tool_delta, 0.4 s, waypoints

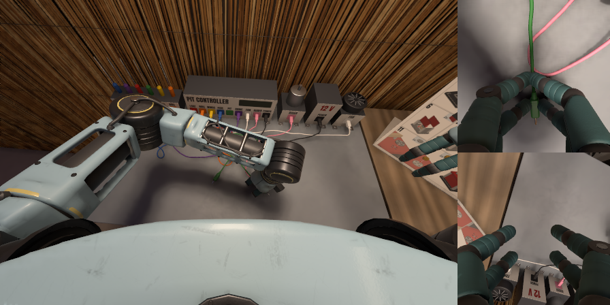R 420 329 146, 0 100 0, -95 0 -30, 40, tips 18 -28 131, 19 28 131, -19 28 131, -19 -29 131. L 95 525 156, -8 99 11, 80 0 60, 0, tips 19 0 131, 19 -8 133, -19 -9 130, -19 12 130. Base. Head 0 63. Camera 542, 0 89 45, 100 0 0

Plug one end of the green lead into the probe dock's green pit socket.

R500500500500500500501i500500500m500500500r500499500 L516495452502498489500t500464467i500550441m500546452r500453453 B500500500
